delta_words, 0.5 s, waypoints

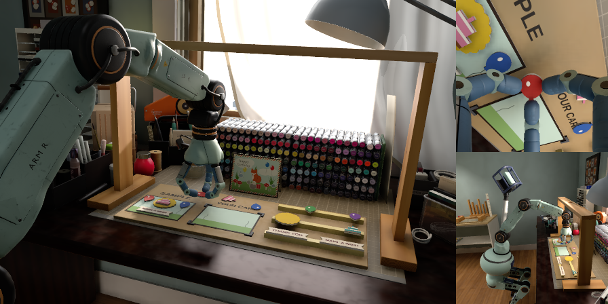R -47 372 897, 0 100 0, 96 0 29, 25, tips 0 -21 133, 18 10 133, -17 10 133. Base. Camera 408, 1 28 96, 100 -4 0

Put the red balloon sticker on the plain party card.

R right 13 down 6 near 24 cw 40 close 15t500507496i492495495m507495495 B500500500
